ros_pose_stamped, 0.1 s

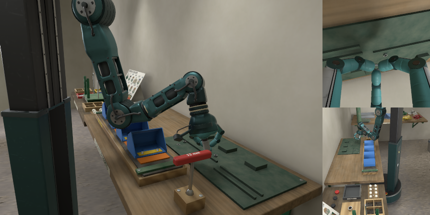R 476 -38 927, 36 35 -86, 9 91 41, 9, tips 0 -12 136, 11 7 136, -12 7 137. Base. Camera 295 -701 1242, 1 97 -26, 100 0 4
pose: {position: {x: 0.4764, y: -0.0380, z: 0.9268}, orientation: {x: 0.082, y: 0.962, z: 0.198, w: 0.172}}
gripper: {position: 0.0093}
thumb: {thumb_x: 0.0000, thumb_y: -0.0122, thumb_z: 0.1362}
index: {index_x: 0.0113, index_y: 0.0065, index_z: 0.1360}
middle: {middle_x: -0.0117, middle_y: 0.0068, middle_z: 0.1368}
base: {forward: 0.0000, left: 0.0000, turn_left: 0.000}

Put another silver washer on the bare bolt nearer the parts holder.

pose: {position: {x: 0.4621, y: -0.0500, z: 0.9402}, orientation: {x: 0.257, y: 0.900, z: 0.266, w: 0.231}}
gripper: {position: 0.0000}
thumb: {thumb_x: 0.0000, thumb_y: -0.0113, thumb_z: 0.1357}
index: {index_x: 0.0100, index_y: 0.0059, index_z: 0.1348}
middle: {middle_x: -0.0092, middle_y: 0.0050, middle_z: 0.1351}
base: {forward: 0.0001, left: 0.0000, turn_left: 0.000}
